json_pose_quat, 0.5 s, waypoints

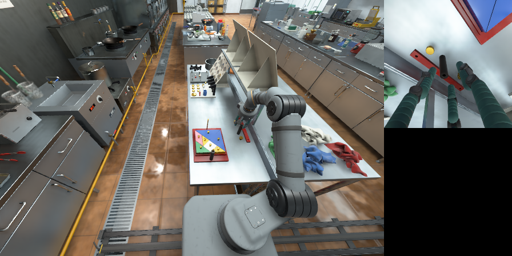R 642 -202 966, 28 -11 -95, 1 99 -11, 52. Base. Camera 19 166 1636, 66 -2 -75, -3 -100 0
{"arm": {"position": [0.642, -0.202, 0.966], "rotation": [0.141, -0.002, 0.989, -0.053], "gripper": 0.052}, "base": [0.000, 0.000, 0.000]}

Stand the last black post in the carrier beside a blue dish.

{"arm": {"position": [0.653, -0.226, 0.957], "rotation": [0.158, -0.003, 0.985, -0.062]}}
